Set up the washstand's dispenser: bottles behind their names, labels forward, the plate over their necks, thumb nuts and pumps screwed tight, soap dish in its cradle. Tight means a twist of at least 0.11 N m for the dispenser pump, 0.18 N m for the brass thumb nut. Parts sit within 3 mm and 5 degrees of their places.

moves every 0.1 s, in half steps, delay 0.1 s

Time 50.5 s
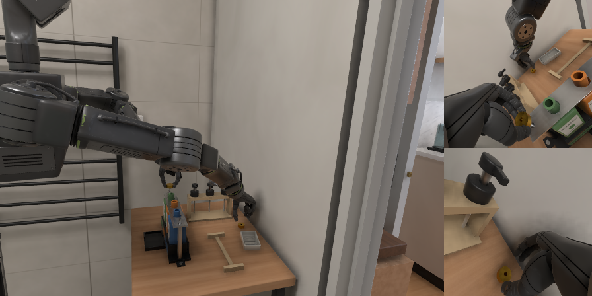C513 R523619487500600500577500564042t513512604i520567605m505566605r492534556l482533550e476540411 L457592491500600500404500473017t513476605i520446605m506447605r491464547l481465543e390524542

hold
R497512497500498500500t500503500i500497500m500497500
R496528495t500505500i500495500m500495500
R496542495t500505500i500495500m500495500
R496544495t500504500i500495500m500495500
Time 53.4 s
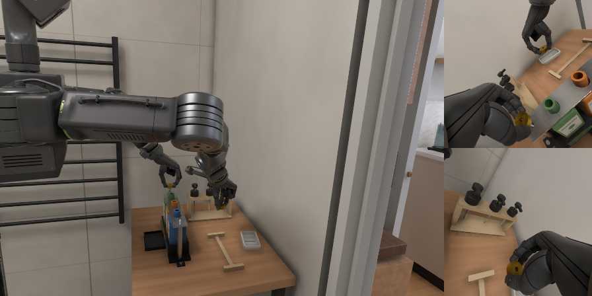C513 R501597464501600500545499589017t513523604i520552605m506554605r492535547l482535543e488518376 L457592491500600500404500473017t513476605i520446605m506447605r491464547l481465543e390524542

R390458387499444503500e478462385
R391466390499444503500e471486379
R402478399499448503500e468506388 L497500499
R416492416499456503500e470518413
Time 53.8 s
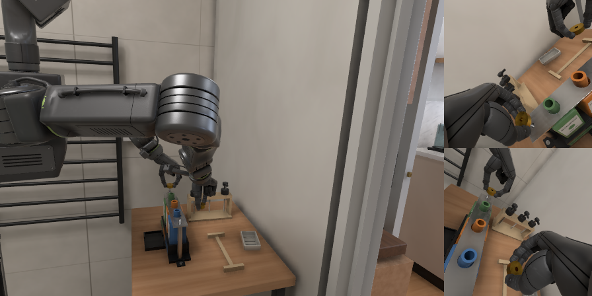C513 R485590446501600500518500598017t513523604i520552605m506554605r491536547l482535543e485512357 L457592491500600500404500473017t513476605i520446605m506447605r491464547l481465543e390524542

R441510441499470503500
R464522466500482500500
R480520483500490500500
Rt503515496i498494498m499491497
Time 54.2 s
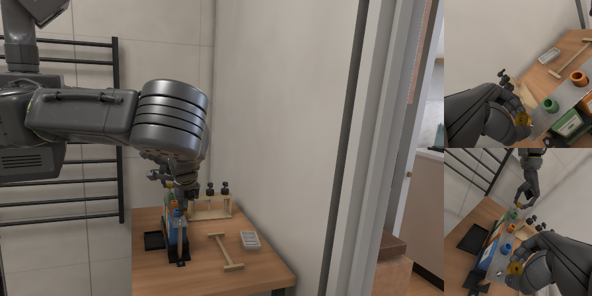C513 R475590436500600500499500600017t513523604i520552605m506554605r491536547l482535543e481515345 L457592491500600500404500473017t513476605i520446605m506447605r491464547l481465543e390525542

R495506497
L497498499
Rm499492497
hold
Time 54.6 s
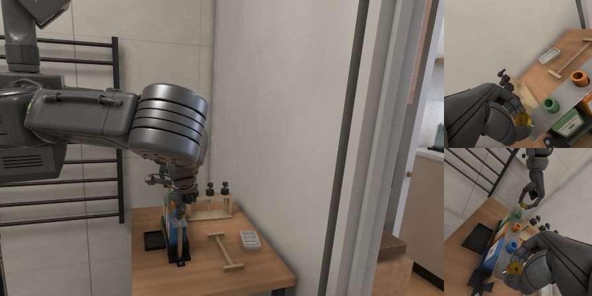C513 R474592435500600500497500600018t514522604i520552605m505553605r491536547l482535543e481516345 L457592491500600500404500473017t513476605i520446605m506447605r491464547l481465543e390525542

hold
hold
R498498501
Rt500516496
hold
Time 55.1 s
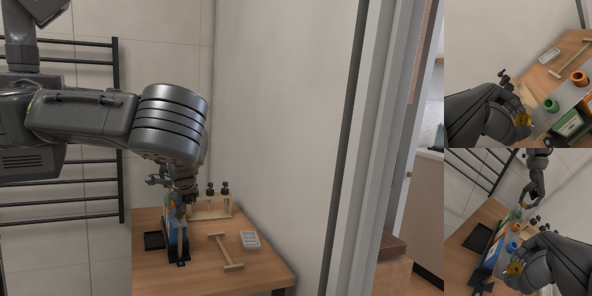C513 R474592435500600500497500600018t514522604i520552605m505553605r491536547l482535543e481516345 L457592491500600500404500473017t513476605i520446605m506447605r491464547l481465543e390525542

Lt502479493i498512496
hold
R498500501
hold
